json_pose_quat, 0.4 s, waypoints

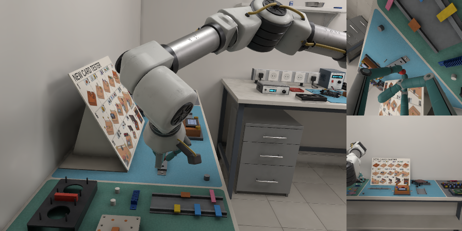R 613 4 76, 14 -69 -71, 90 39 -20, 31, tips 0 -12 200, -36 -21 140, -10 7 200. Base. Camera 486 633 398, 16 -94 -31, -98 -19 6
{"arm": {"position": [0.613, 0.004, 0.076], "rotation": [0.257, 0.474, 0.794, -0.280], "gripper": 0.031, "thumb": [0.000, -0.012, 0.200], "index": [-0.036, -0.021, 0.140], "middle": [-0.010, 0.007, 0.200]}, "base": [0.000, 0.000, 0.000]}

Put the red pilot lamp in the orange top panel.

{"arm": {"position": [0.618, -0.082, 0.098], "rotation": [0.337, 0.723, 0.575, -0.181], "gripper": 0.016, "thumb": [0.000, -0.009, 0.199], "index": [-0.036, -0.021, 0.141], "middle": [-0.007, 0.003, 0.199]}}
